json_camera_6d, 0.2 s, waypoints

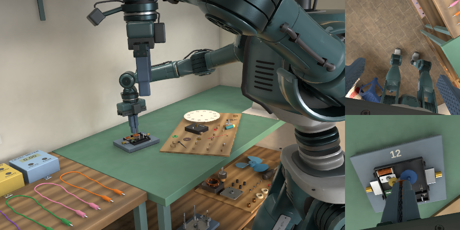R -156 61 1448, 9 96 27, 77 -24 59, 3. L -54 -66 711, 5 95 32, -3 -32 95, 110. Base. Camera 571, -5 -95 -32
{"right": {"position": [-0.156, 0.061, 1.448], "rotation": [-0.628, -0.158, 0.762, 0.773, -0.240, 0.587], "gripper": 0.003}, "left": {"position": [-0.054, -0.066, 0.711], "rotation": [-0.998, 0.062, -0.013, -0.032, -0.318, 0.947], "gripper": 0.110}, "base": [0.000, 0.000, 0.000]}

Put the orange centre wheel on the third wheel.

{"right": {"position": [-0.156, 0.062, 1.448], "rotation": [-0.628, -0.158, 0.762, 0.773, -0.240, 0.587], "gripper": 0.005}, "left": {"position": [-0.054, -0.066, 0.711], "rotation": [-0.998, 0.062, -0.013, -0.032, -0.318, 0.947], "gripper": 0.110}, "base": [0.000, 0.000, 0.000]}
